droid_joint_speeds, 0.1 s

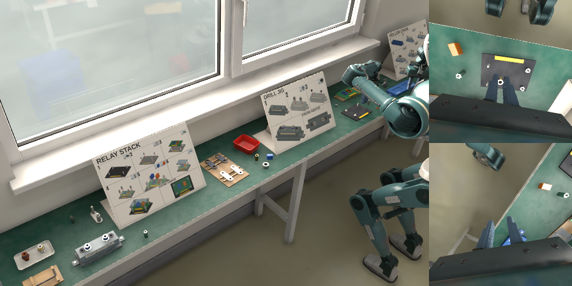R joints 117 85 -105 135 -80 96 -84, 301 -319 130, 1 0 -100, 72 69 0, 28. L joints 104 0 -106 84 106 -77 76, 423 -72 78, 0 1 -100, 7 100 1, 12. Torso joints 267. Base. Camera -556 1715 1229, 63 -48 -61, -61 -79 0

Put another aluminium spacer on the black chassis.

[0.00, 0.00, 0.00, 0.00, 0.00, 0.00, 0.01, 0.75, -0.14, -0.24, -0.02, -0.28, -0.06, 0.02, -0.01, 0.94, 0.000, 0.000, 0.000, 0.00]
